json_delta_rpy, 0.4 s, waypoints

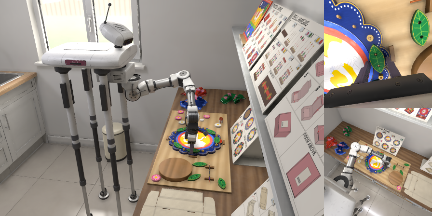R 672 -219 39, 0 0 -100, 1 -100 0, 44. Base. Camera 785 -1657 1005, -18 88 -43, 98 19 -2

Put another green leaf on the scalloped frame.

{"arm": {"position": {"x": 0.2, "y": -0.7, "z": 3.0}, "grip": 0.49}}
